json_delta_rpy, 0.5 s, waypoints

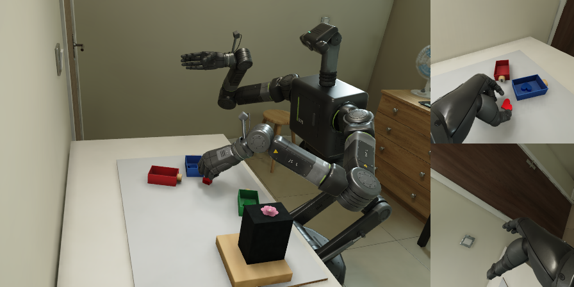R 523 -254 1169, 87 49 -1, 48 -86 -14, 96, tips 15 -12 123, 21 106 124, 4 106 125, -13 107 122, -28 104 102. L 587 195 915, -3 -47 -88, -100 7 0, 23, tips 15 -20 124, 15 -73 126, 6 -43 74, -10 -40 66, -21 -39 59. Base. Camera 954 1085 1484, -35 -83 -44, -93 34 10

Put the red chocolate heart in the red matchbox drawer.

{"right": {"position": {"x": -0.2, "y": 0.1, "z": 0.0}}, "left": {"position": {"x": -1.0, "y": -8.1, "z": -31.6}, "rotation": {"roll": 0.0, "pitch": 0.0, "yaw": 0.1}, "thumb": {"thumb_x": 0.2, "thumb_y": -0.2, "thumb_z": 0.0}, "index": {"index_x": -0.2, "index_y": 0.1, "index_z": 0.0}, "middle": {"middle_x": -0.1, "middle_y": -0.1, "middle_z": 0.2}, "ring": {"ring_x": 0.0, "ring_y": 0.0, "ring_z": -0.2}, "little": {"little_x": 0.2, "little_y": 0.1, "little_z": 0.1}}, "base": {"forward": 0.0, "left": 0.1, "turn_left": 0.0}}
